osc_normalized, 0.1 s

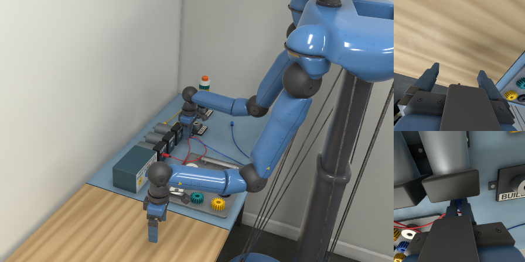R 511 -316 900, 0 0 -100, -18 -98 0, 15. L 455 404 981, 0 0 -100, 0 -100 0, 94. Base. Camera 181 1439 2012, 14 -84 -52, -98 -20 7

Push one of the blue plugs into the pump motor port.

[0.035, -0.005, -0.004, 0.000, 0.000, 0.000, 0.99, 0.000, 0.000, 0.000, 0.000, 0.000, 0.000, -1.00, 0.000, 0.000, 0.000]
